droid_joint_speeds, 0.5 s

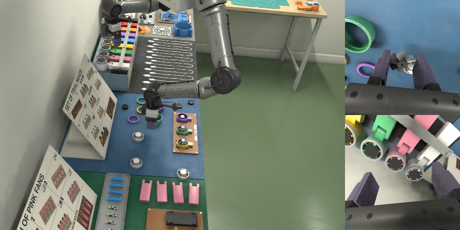R joints -40 6 0 140 0 -100 0, 150 -261 247, 0 -7 -100, -7 99 -7, 94. L joints 2 40 -63 101 21 -67 17, 223 211 65, 0 0 -100, 67 74 0, 42. Torso joints 640. Base. Camera 1015 1210 1182, -52 -57 -64, -78 62 9

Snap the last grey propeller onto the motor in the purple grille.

[0.00, 0.00, 0.00, 0.00, 0.00, 0.00, 0.00, 0.00, -0.40, 0.15, -0.15, 0.23, -0.46, 0.11, 0.25, 0.66, -0.001, 0.000, 0.000, 0.000]
